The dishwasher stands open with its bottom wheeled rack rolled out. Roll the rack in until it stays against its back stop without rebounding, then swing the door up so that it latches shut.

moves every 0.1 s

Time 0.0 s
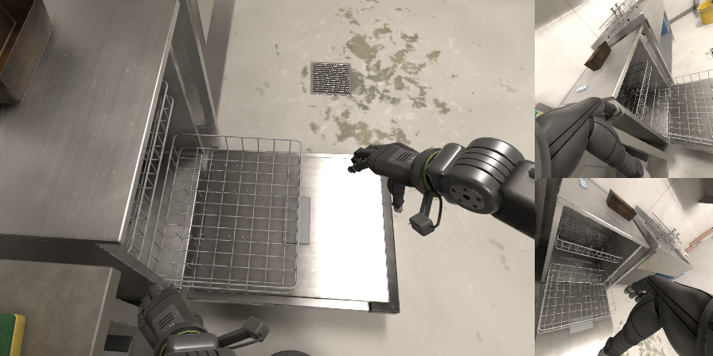C565 R547644315500600500435500576081t513490603i518589604m503590605r489590602l476588586e611579246 L472647265500600500565500424080t513510603i518411604m503410605r489410602l476412586e479618173

R500499499 L500500499
R499501499 L500501499
R499504499e500504500 L500504499e500504500
R499509499e500510500 L499509499e500510500
R500514499e500515500 L499515499e500516500
R500519499e500520500 L499520499e500521501
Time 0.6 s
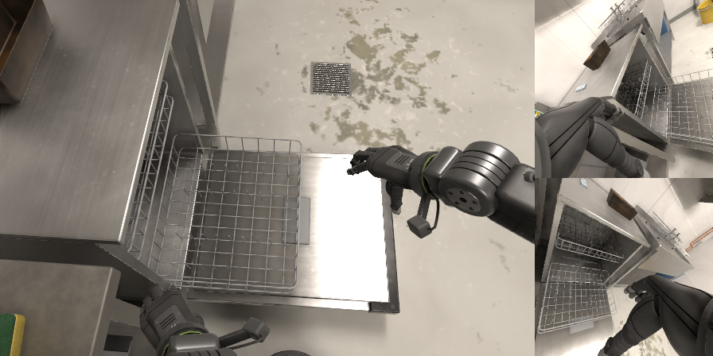C565 R547647315500600500435500576081t513490603i518589604m503590605r489590602l476588586e611582246 L472650265500600500565500424080t513510603i518411604m503410605r489410602l476412586e479621173

R500525499e500524500 L500525499e500524500
R499530499e499528501 L500530499e500526500
R499531499e499529501 L500532499e500527499
R499529500e499528501 L499530499e500527500
R500527500e500527500 L499527499e500527500
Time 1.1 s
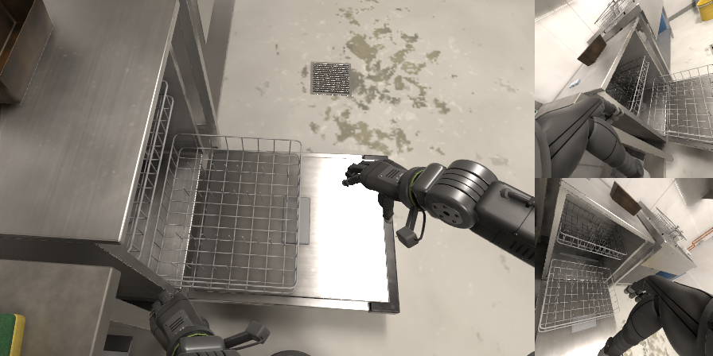C565 R547659315500600500435500576081t513490603i518589604m503590605r489590602l476588586e611593246 L472662265500600500565500424080t513510603i518411604m503410605r489410602l476412586e479632173

R500526499e500526500 L499526499e500527501
R500526499e500526500 L500526499e501527501
R500527499e500527500 L500527500e501527501
R499526499e500527500 L500526500e501527501
R499526499e500527500 L499527499e500527500
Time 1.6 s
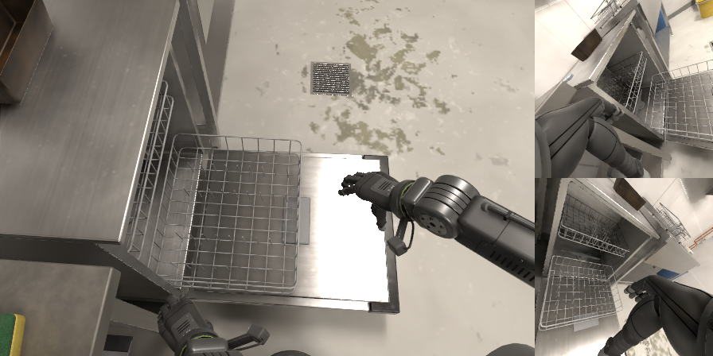C565 R547671315500600500435500576081t513490603i518589604m503590605r489590602l476588586e611604246 L472673265500600500565500424080t513510603i518411604m503410605r489410602l476412586e479643173

R499525499e500526500 L499526499e500527500
R500526499e500526500 L499527499e500527500
R500526499e500526500 L500526499e500527501
R500527499e500527501 L500527499e500527500
R500526500e500526501 L500526499e500527501
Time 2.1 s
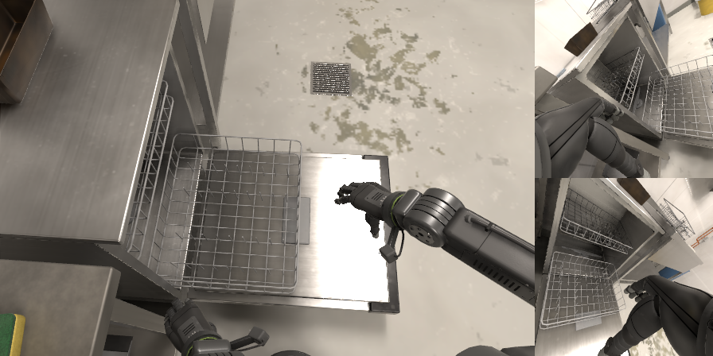C565 R547682315500600500435500576081t513490603i518589604m503590605r489590602l476588586e611615246 L472684265500600500565500424080t513510603i518411604m503410605r489410602l476412586e479654173

R500526500e500527501 L499526499e500527500
R499526499e500527500 L499526500e500527501
R499527499e500527500 L499527500e500527501
R499526499e500527500 L500527500e501527501
R500525499e500526500 L500526499e501527500
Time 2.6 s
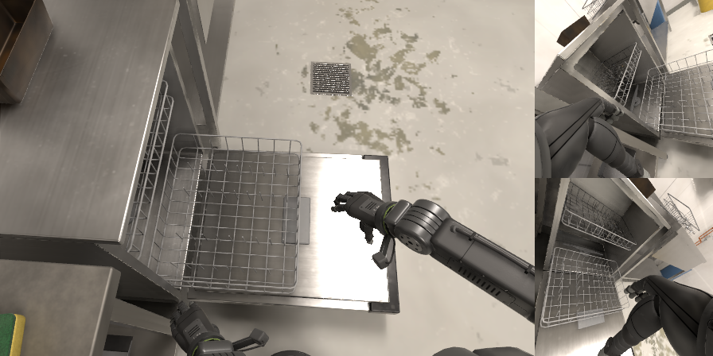C565 R547693315500600500435500576081t513490603i518589604m503590605r489590602l476588586e611627246 L472696265500600500565500424080t513510603i518411604m503410605r489410602l476412586e479665173

R500525499e500526500 L500526499e501527500
R500525499e500526500 L500525499e500527500
R500526500e500526501 L500526499e500527500
R500527500e500527501 L500527499e500527500
R499526500e500527501 L499526499e500527500
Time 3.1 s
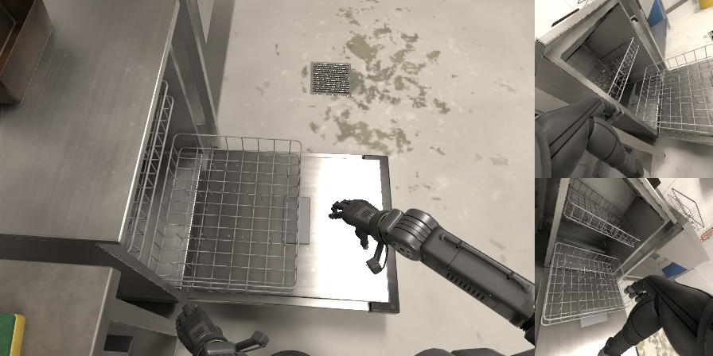C565 R547704315500600500435500576081t513490603i518589604m503590605r489590602l476588586e611638246 L472707265500600500565500424080t513510603i518411604m503410605r489410602l476412586e479677173

R499523499e501526500 L499523499e501527501
R499518499e502522500 L499518500e501525502
R500512499e501515500 L500513500e501518502
hold
hold
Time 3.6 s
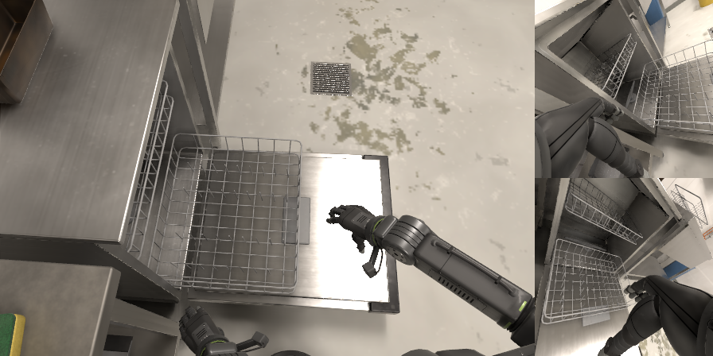C565 R547712315500600500435500576081t513490603i518589604m503590605r489590602l476588586e611646246 L472714265500600500565500424080t513510603i518411604m503410605r489410602l476412586e479686173

hold
hold
R499501499 L500501499
R499504499e500504500 L500504499e500504500
R500508499e500509500 L500509499e500509500
R500514500e500515500 L499514499e500515500
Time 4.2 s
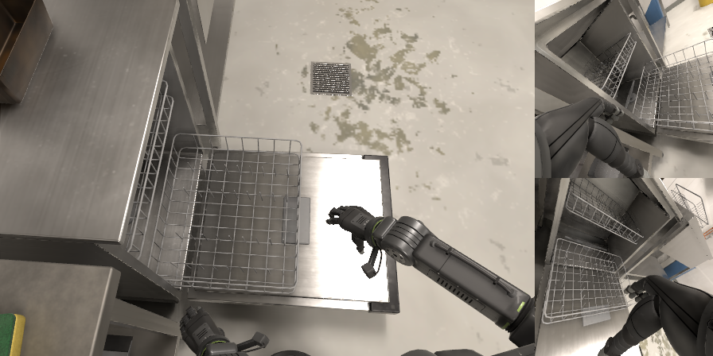C565 R547713315500600500435500576081t513490603i518589604m503590605r489590602l476588586e611647246 L472715265500600500565500424080t513510603i518411604m503410605r489410602l476412586e479687173

R500519500e500520500 L499519499e500520500
R499524500e500524501 L499524499e500524500
R499529499e499527500 L500529500e500526500
R499531499e499528500 L500531500e500527500
R500530499e499528500 L500531500e500527500
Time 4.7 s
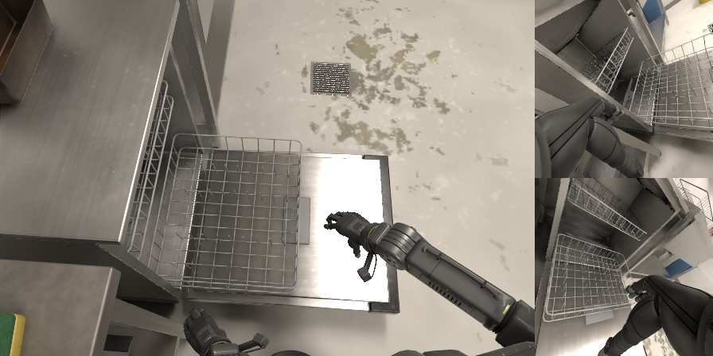C565 R547724315500600500435500576081t513490603i518589604m503590605r489590602l476588586e611657246 L472726265500600500565500424080t513510603i518411604m503410605r489410602l476412586e479696173

R500528500e500527500 L500529499e500527500
R500527500e500527500 L500527499e500527500
R500527499e500527500 L500527499e500527500
R500527499e500527500 L499527500e500527500
R500526499e500526500 L499526500e500527500
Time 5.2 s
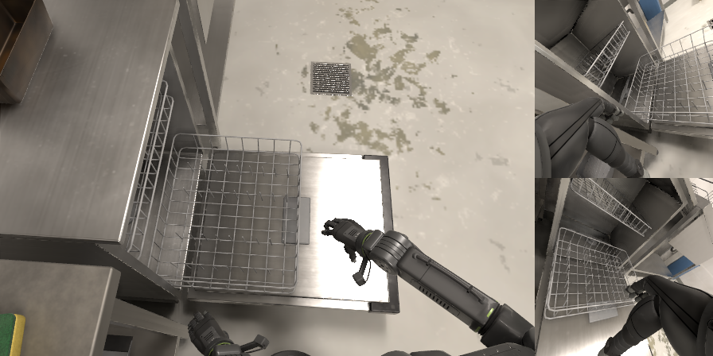C565 R547735315500600500435500576081t513490603i518589604m503590605r489590602l476588586e611669246 L472738265500600500565500424080t513510603i518411604m503410605r489410602l476412586e479708173

R500526500e500527500 L500527500e500527500
R500525500e500527500 L500526499e500527500
R500527500e500527500 L500527499e500527500
R500526499e500526500 L500526499e500527500
R499527499e500527500 L500527500e500527500
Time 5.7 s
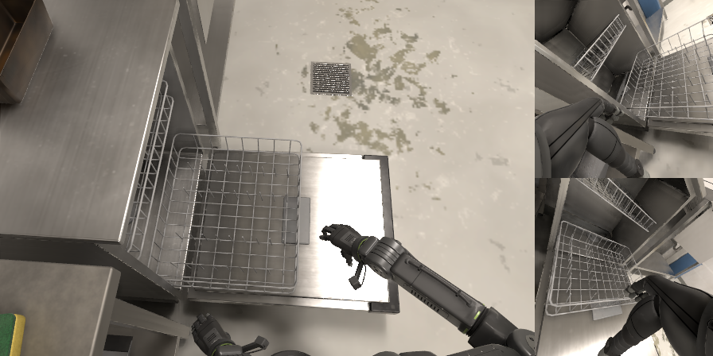C565 R547747315500600500435500576081t513490603i518589604m503590605r489590602l476588586e611680246 L472749265500600500565500424080t513510603i518411604m503410605r489410602l476412586e479719173

R499526499e500526500 L500526500e501527500
R499526500e500527500 L499527500e501527500
R500525500e500526500 L499525499e500527500
R500525500e500526500 L500526499e500527500
R500525499e500526500 L500526499e500527500
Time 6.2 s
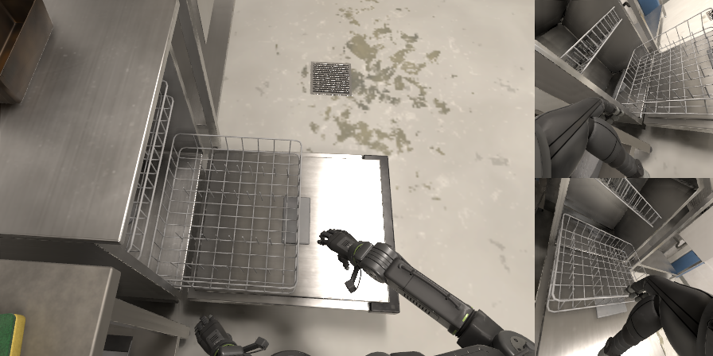C565 R547758315500600500435500576081t513490603i518589604m503590605r489590602l476588586e611691246 L472760265500600500565500424080t513510603i518411604m503410605r489410602l476412586e479730173

R500527499e500527500 L500527500e500527500
R500526499e500527500 L500526500e500527500
R500527500e500527500 L500527500e500527500
R500525500e500526500 L500526500e500527500
R500526500e500526501 L500526499e500527500
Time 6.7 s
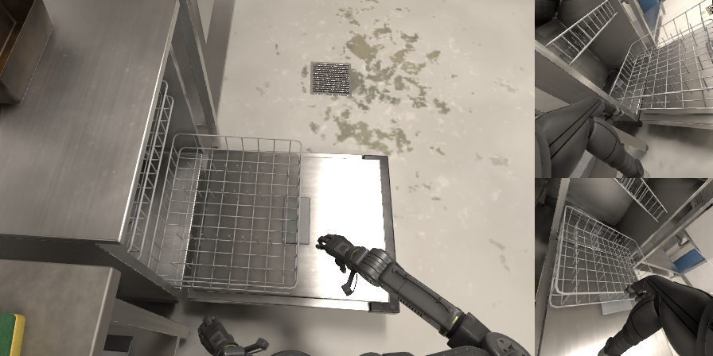C565 R547769315500600500435500576081t513490603i518589604m503590605r489590602l476588586e611703246 L472772265500600500565500424080t513510603i518411604m503410605r489410602l476412586e479741173

R500525499e500526500 L499525499e500527500
R499524499e501526500 L499524499e501527500
R499519500e501524500 L500520500e501526501
R500514500e501518500 L500514500e501520502
R500508500e501510500 L500508500
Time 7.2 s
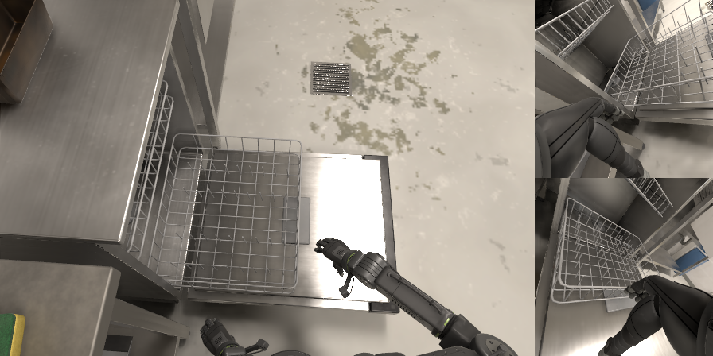C565 R547778315500600500435500576081t513490603i518589604m503590605r489590602l476588586e611713246 L472781265500600500565500424080t513510603i518411604m503410605r489410602l476412586e479752173

hold
hold
hold
R500501500 L500502499
R503506502503499498500 L498505499503501500500
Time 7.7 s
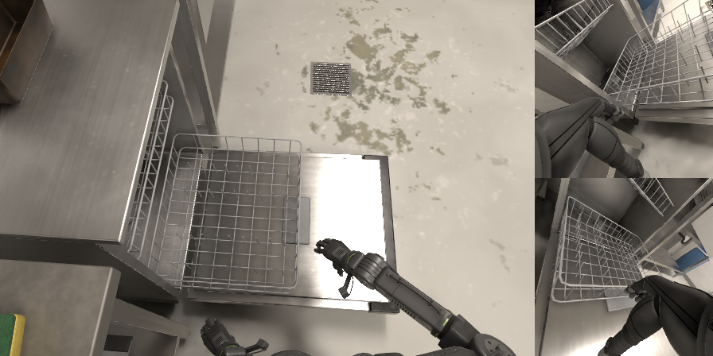C565 R547780315500600500435500576081t513490603i518589604m503590605r489590602l476588586e611714246 L472782265500600500565500424080t513510603i518411604m503410605r489410602l476412586e479753173

R506514504506497497500 L497510498505503500500e486503488
R511523507511495494500 L495515496508504501500e479504482
R515529509514494493500 L494518494510505501500e473504478
R517534509517493491500 L494519493510505500500e475502476
R517535507518492490500 L494519493509505500500e479501477
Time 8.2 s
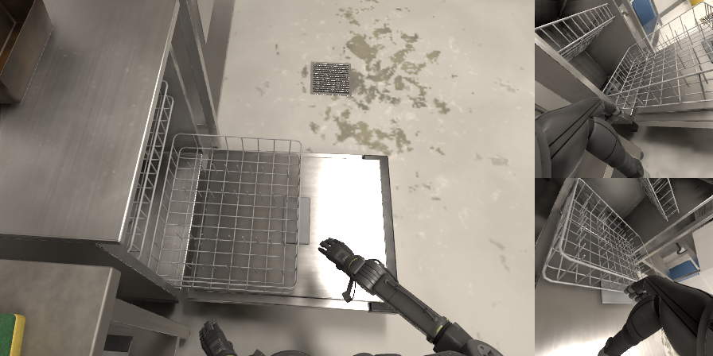C565 R553790319509598518429494570081t513490603i518589604m503590605r489590602l476588586e609718244 L469788264499599512560510421080t513510603i518411604m503410605r489410602l476412586e471755166

R515534504519490489500 L495516493508504500500
R511532502519489488500 L495513494506504500500
R503528500519488489500 L496510495505503500500
R493525499518488490500 L497508496
R478521499517487492500 L498506497502501500500
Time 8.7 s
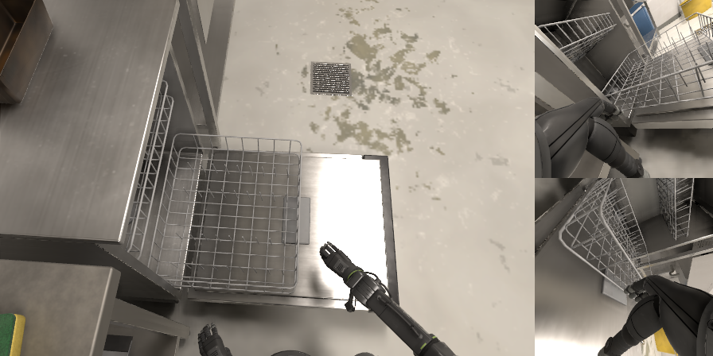C565 R555802321518587545417489555081t513490603i518589604m503590605r489590602l476588586e603728236 L468793262500598519557516419080t513510603i518411604m503410605r489410602l476412586e466754160

R465517501516487493500 L499503498
R458512502513488495500 L499502498
R456507503511490497500
R453503504509491499500
R447501505508491500500
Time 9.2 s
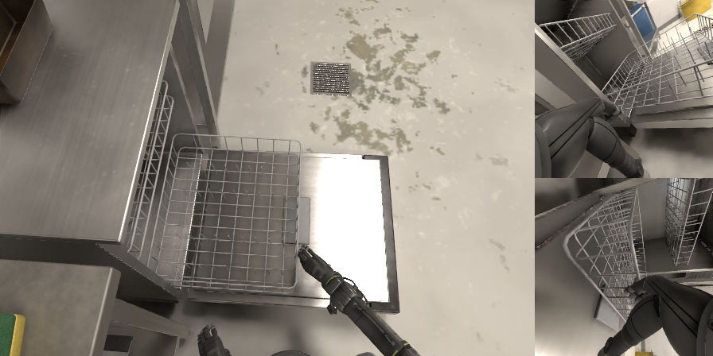C565 R537806323515577562409486539081t513490603i518589604m503587606r489590602l476588586e591739234 L468794261500598520556516419080t513510603i518411604m503410605r489410602l476412586e466754159

R439500506508491500500
R435500507508491499500
R432500507508490499500m501503499
R431499507508490499500
R430499507507490498500m501503499
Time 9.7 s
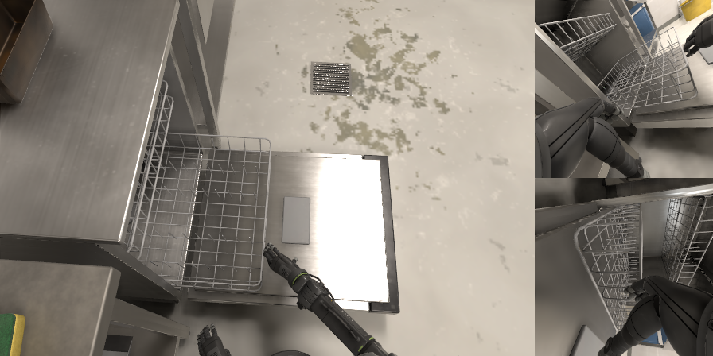C565 R510807327507569572404484525081t513490603i518589604m503588605r489590602l476588586e575748238 L468794261500598520556516419080t513510603i518411604m503410605r489410602l476412586e466754159

R430498507507490498500m501503499
R430498507507490497500m501504499
R430497506507490497500
R430497506506491497500
R431496505506491496500
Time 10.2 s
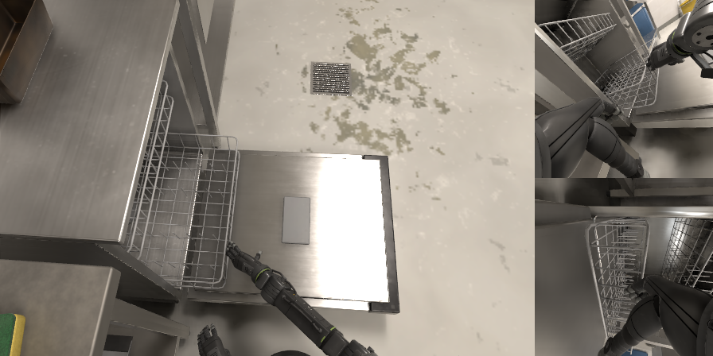C565 R480806331500561579401487510081t513490603i518589604m504589605r489590602l476588586e555754246 L468794261500598520556516419080t513510603i518411604m503410605r489410602l476412586e466754159

R431496505506490495500
R431495505506490495500m500503500
R431495504505490494500
R434495503504491494500
R442495502503492494500
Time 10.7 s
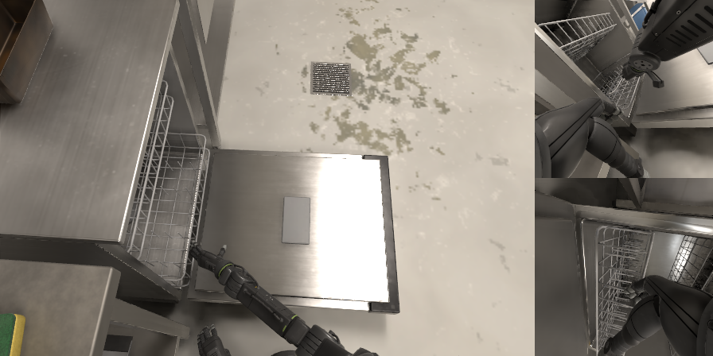C565 R452805333494555583400495496081t513490603i518589604m504590606r489590602l476588586e533752255 L468794261500598520556516419080t513510603i518411604m503410605r489410602l476412586e466754159

R451495500502493494500
R463495499501494495500
R472496499501495496500
R478497499501496497500m500501499
R483498499500497497500m500500499
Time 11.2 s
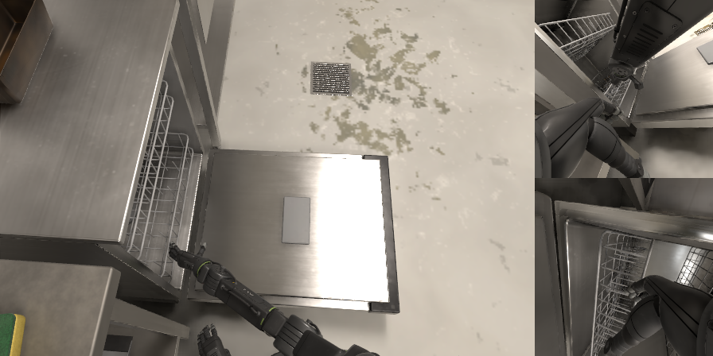C565 R438803333491554584401502489081t513490603i518589604m504591605r489590602l476588586e519747260 L468794261500598520556516419080t513510603i518411604m503410605r489410602l476412586e466754159

R488498499500498498500
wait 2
Rm500508499r500503499
Rm499510498
Rm499512498r500504499
Rm499513498r500505499
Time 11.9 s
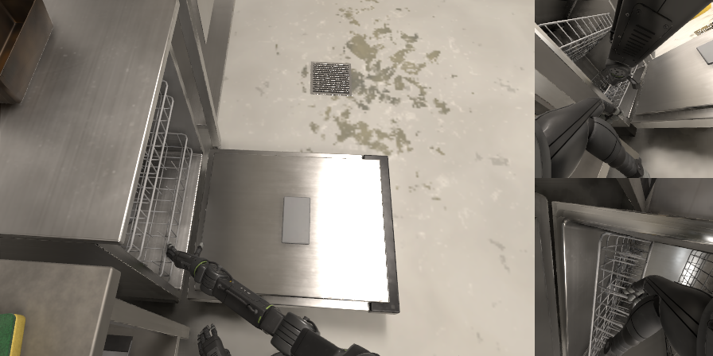C565 R436803333490554583401503487081t513489603i518589604m503584606r489587603l476588586e518746262 L468794261500598520556516419080t513510603i518411604m503410605r489410602l476412586e466754159

Rm499514497r500506498
Rm499514497r500506498
Rm499515496r500506498
Rm500516496r500507498
hold
Rm500517495
Rm500517495r501507497
Rm500518494
R502501499501500499500r501508497
R512505496504499499500m499518494
R526510492506497499500m500518494
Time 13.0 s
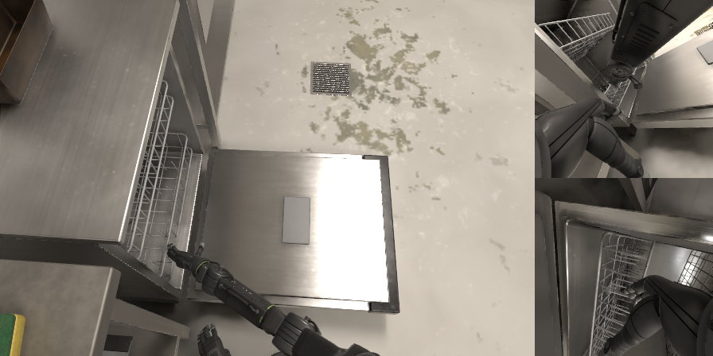C565 R437804333490553584401503486081t513489603i518589604m503592605r490593601l476588586e519747261 L467794261500598520556516419080t513510603i518411604m503410605r489410602l476412586e466754159

R540514488509496499500r500502499
R552516485511495498500m501498500r499496502 L500499499
R559517482513494498500m500488504r499494502
R565516480513494497500m500487504 L500499500
R568514479513494496500m500491503
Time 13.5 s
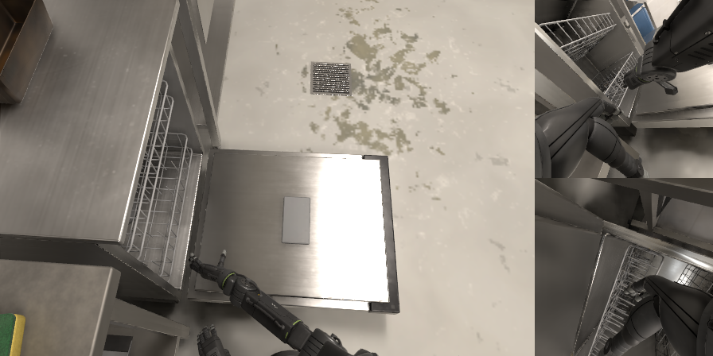C565 R457810327484541590402508479081t513489603i518589604m503594604r489591602l476588586e536753251 L467794261500598520556516419080t513510603i518411604m503410605r489410602l476412586e466754159

R567512477513494495500
R567510476513494495500m500498501
R566509475512494494500
R567507474512494494500
R566506473511494493500
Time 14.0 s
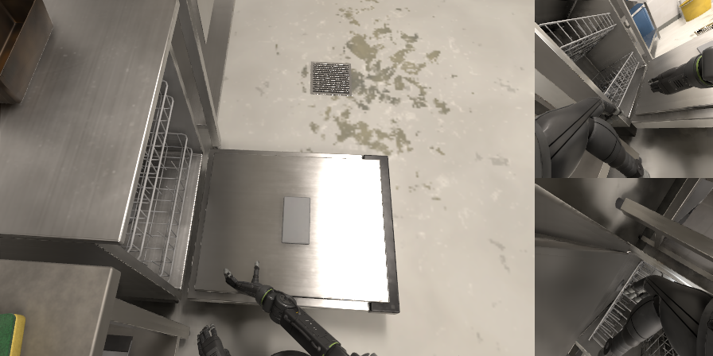C565 R484814316478527594406519473081t513490603i518589604m503590605r489590602l476588586e556754237 L467794261500598520556516419080t513510603i518411604m503410605r489410602l476412586e465754159

R566505472511494492500
R566504472510495491500
R566504471510495491500
R565504469510495490500
R564504468509495489500
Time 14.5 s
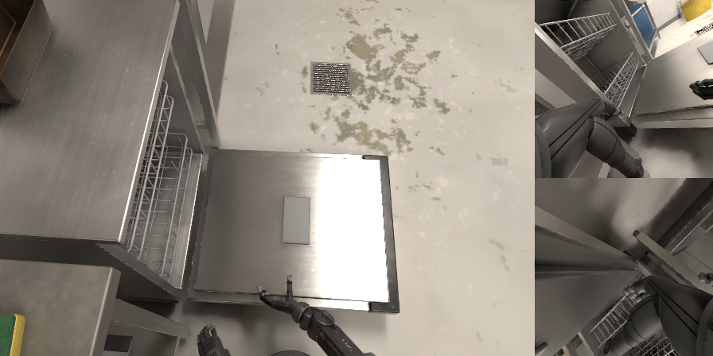C565 R511816304473517595412534469081t513490603i518589604m503590605r489590602l476588586e572748224 L467794261500598520556516419080t513510603i518411604m503410605r489410602l476412586e465754159

R563505467509496489500
R561506466508497488500
R560508465508498487500
R560510464508498485500
R559513465508499483500
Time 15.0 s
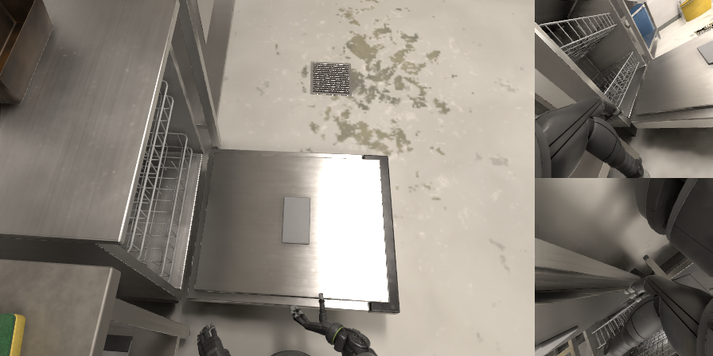C565 R536819289471512595421553469081t513490603i518589604m503590605r489590602l476588586e579741211 L467794261500598520556516419080t513510603i518411604m503410605r489410602l476412586e465754159

R560516468508501482500
R559519472507502480500
R559521477507503479500
R557522482507504478500
R555522487507505477500
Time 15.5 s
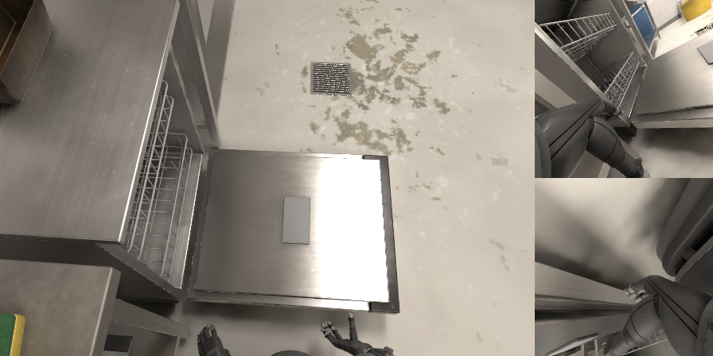C565 R561826278475509596439576477081t513490603i518589604m503590605r489590602l476588586e578739204 L467794261500598520556516419080t513510603i518411604m503410605r489410602l476412586e465754159

R553522491506506477500
R551521495506506477500
R549520499505507477500
R547519503504507477500
R544518505503507478500
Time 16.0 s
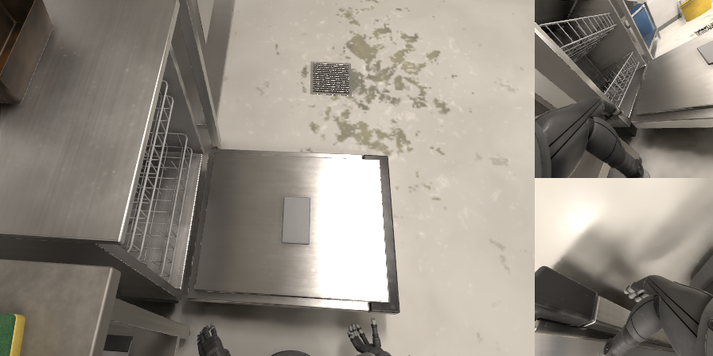C565 R583835276485507599466593488081t513490603i518589604m503590605r489590602l476588586e573743208 L467794261500598520556516419080t513510603i518411604m503410605r489410602l476412586e465754159

R540516507502507479500
R534513508502507481500
R527510509501506485500
R518507508500505489500
hold
